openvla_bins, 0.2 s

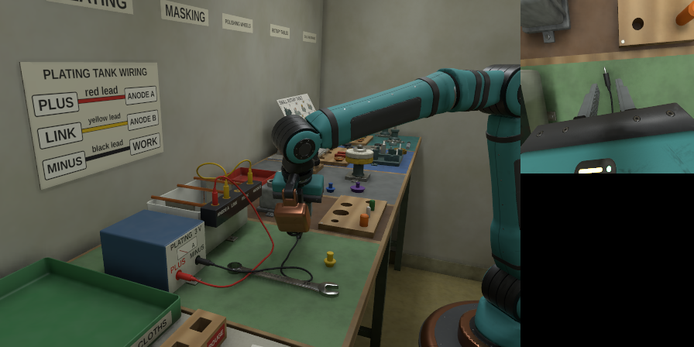R 96 108 939, 10 80 59, 96 7 -26, 30. Camera 415, 0 -96 -27

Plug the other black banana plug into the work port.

128 143 135 128 128 128 70
